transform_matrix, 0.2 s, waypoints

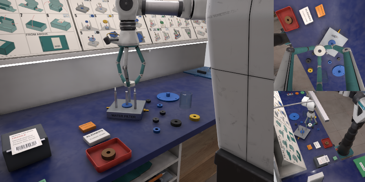R 540 -138 181, -1 0 -100, 67 -74 -1, 37, tips 0 -24 198, 23 13 199, -21 13 199. Base. Camera -56 272 408, 75 -56 -35, -60 -80 -2
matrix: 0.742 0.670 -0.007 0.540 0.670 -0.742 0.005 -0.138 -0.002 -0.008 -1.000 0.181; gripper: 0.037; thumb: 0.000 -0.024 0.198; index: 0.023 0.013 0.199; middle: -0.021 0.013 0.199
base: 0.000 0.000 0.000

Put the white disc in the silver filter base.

matrix: 0.739 0.673 0.006 0.615 0.673 -0.739 0.003 -0.171 0.006 0.002 -1.000 0.145; gripper: 0.023; thumb: 0.000 -0.013 0.196; index: 0.006 0.004 0.194; middle: -0.005 0.002 0.194
base: 0.001 0.000 0.000
